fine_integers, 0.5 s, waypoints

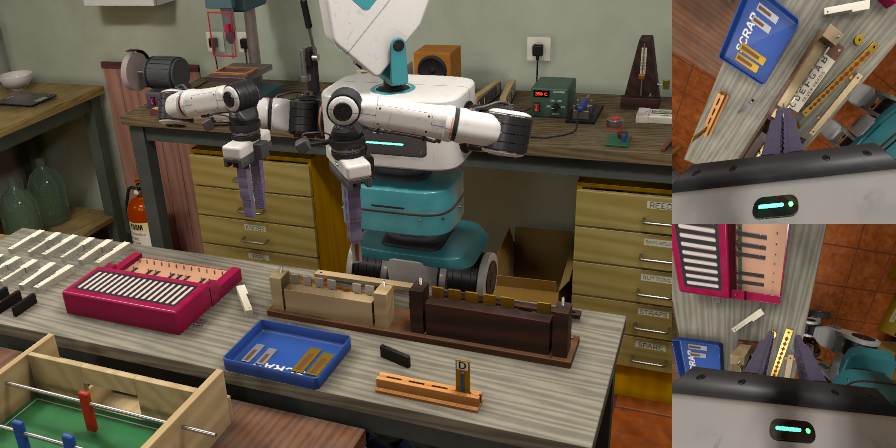R 315 -248 183, 0 0 -100, -100 1 0, 37. L 444 56 214, 0 1 -100, -75 -66 -1, 2. Base. Camera 1779 690 906, -81 -41 -41, -42 91 -8
31475,-24782,18279,-22066,22311,-13,3736,44435,5606,21394,-28503,12989,-13,235,0,0,0

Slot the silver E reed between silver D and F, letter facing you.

31476,-24795,18250,-22061,22308,0,3736,42303,1300,15387,-22532,21840,-12,36,-17,-1,2
